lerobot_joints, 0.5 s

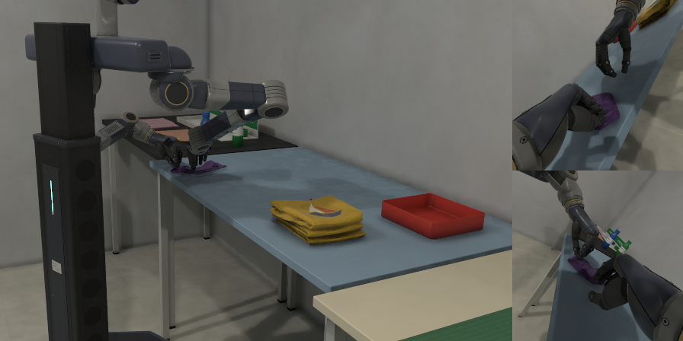R joints 27 82 -128 111 -17 -40 107, 419 52 48, 28 32 -91, 61 67 42, 20, tips 15 29 124, 21 64 125, 4 65 125, -13 65 122, -28 67 109. L joints 73 18 -58 95 73 -82 -68, 451 178 28, 20 -36 -91, -46 79 -41, 0, tips 15 -40 125, 21 -51 126, 2 -47 126, -13 -47 122, -28 -49 110. Torso joints 547. Base. Camera -1016 -1417 564, 75 61 -25, 64 -77 2
{"right_j1.pos": 26.7, "right_j2.pos": 81.7, "right_j3.pos": -128.3, "right_j4.pos": 111.4, "right_j5.pos": -17.2, "right_j6.pos": -40.5, "right_j7.pos": 106.6, "right_grip.pos": 21, "right_thumb_x.pos": 15.2, "right_thumb_y.pos": 29.3, "right_thumb_z.pos": 124.4, "right_index_x.pos": 21.0, "right_index_y.pos": 64.5, "right_index_z.pos": 125.2, "right_middle_x.pos": 4.1, "right_middle_y.pos": 64.8, "right_middle_z.pos": 125.5, "right_ring_x.pos": -12.8, "right_ring_y.pos": 64.9, "right_ring_z.pos": 121.9, "right_little_x.pos": -27.6, "right_little_y.pos": 66.8, "right_little_z.pos": 109.3, "left_j1.pos": 73.0, "left_j2.pos": 17.6, "left_j3.pos": -58.0, "left_j4.pos": 95.5, "left_j5.pos": 72.8, "left_j6.pos": -82.1, "left_j7.pos": -68.5, "left_grip.pos": 0, "left_thumb_x.pos": 15.0, "left_thumb_y.pos": -39.9, "left_thumb_z.pos": 125.2, "left_index_x.pos": 21.5, "left_index_y.pos": -51.4, "left_index_z.pos": 125.9, "left_middle_x.pos": 2.1, "left_middle_y.pos": -47.3, "left_middle_z.pos": 125.9, "left_ring_x.pos": -12.6, "left_ring_y.pos": -47.2, "left_ring_z.pos": 121.7, "left_little_x.pos": -27.9, "left_little_y.pos": -48.9, "left_little_z.pos": 109.6, "t1.pos": 546.8, "forward.pos": 0.0, "left.pos": 0.0, "turn_left.pos": 0.0}

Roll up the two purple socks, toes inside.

{"right_j1.pos": 26.7, "right_j2.pos": 81.7, "right_j3.pos": -128.3, "right_j4.pos": 111.4, "right_j5.pos": -17.2, "right_j6.pos": -40.5, "right_j7.pos": 106.6, "right_grip.pos": 21, "right_thumb_x.pos": 15.2, "right_thumb_y.pos": 29.1, "right_thumb_z.pos": 124.4, "right_index_x.pos": 21.2, "right_index_y.pos": 64.7, "right_index_z.pos": 125.7, "right_middle_x.pos": 4.1, "right_middle_y.pos": 64.9, "right_middle_z.pos": 125.5, "right_ring_x.pos": -12.7, "right_ring_y.pos": 65.0, "right_ring_z.pos": 121.1, "right_little_x.pos": -27.8, "right_little_y.pos": 66.4, "right_little_z.pos": 109.5, "left_j1.pos": 72.6, "left_j2.pos": 17.5, "left_j3.pos": -58.1, "left_j4.pos": 95.3, "left_j5.pos": 72.6, "left_j6.pos": -81.7, "left_j7.pos": -68.4, "left_grip.pos": 16, "left_thumb_x.pos": 15.1, "left_thumb_y.pos": -30.6, "left_thumb_z.pos": 123.9, "left_index_x.pos": 21.3, "left_index_y.pos": -64.0, "left_index_z.pos": 125.5, "left_middle_x.pos": 4.4, "left_middle_y.pos": -62.0, "left_middle_z.pos": 125.1, "left_ring_x.pos": -12.6, "left_ring_y.pos": -62.3, "left_ring_z.pos": 121.8, "left_little_x.pos": -27.9, "left_little_y.pos": -62.4, "left_little_z.pos": 109.5, "t1.pos": 546.8, "forward.pos": 0.2, "left.pos": 0.1, "turn_left.pos": 0.0}
